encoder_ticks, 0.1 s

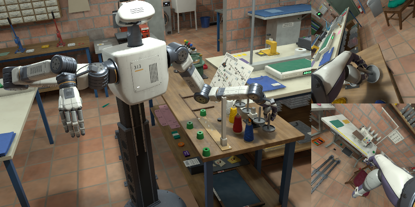R joints 65 110 -38 135 -91 79 -132, 359 -420 475, 0 -1 -100, 96 -29 0, 96, tips 15 -12 123, 21 106 124, 4 106 125, -13 107 122, -28 104 102. L joints -4 29 25 100 -5 -91 63, 389 600 118, 0 0 -100, -8 -100 0, 17, tips 15 -31 125, 24 -62 126, 6 -63 125, -10 -40 66, -21 -39 60. Torso joints 829. Base. Camera 1294 -637 976, -78 45 -44, 54 84 -10
2792,3298,1610,3579,1008,2943,546,96,15,-12,123,21,106,124,4,106,125,-13,107,122,-28,104,102,2006,2383,2327,3183,1996,1011,2767,17,15,-31,125,24,-62,126,6,-63,125,-10,-40,66,-21,-39,60,829,0,0,2048

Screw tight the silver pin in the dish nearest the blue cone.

2792,3297,1610,3579,1008,2943,546,96,15,-12,123,21,106,124,4,106,125,-13,107,122,-28,104,102,2005,2383,2327,3184,1998,1013,2765,15,15,-34,125,24,-59,126,7,-60,125,-10,-40,66,-21,-39,59,829,0,0,2048
